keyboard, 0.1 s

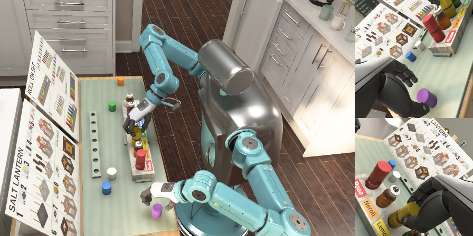R -35 877 840, -6 100 -4, -84 -7 -54, 24, tips 16 26 124, 22 64 125, 3 65 125. L 62 923 569, -7 100 3, 95 7 -30, 49, tips 15 -15 124, 21 -79 126, 4 -79 125. Base. Camera 996, 9 68 73, 99 -13 0

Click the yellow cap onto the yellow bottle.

R> r3 x14 index -1 -1 -1
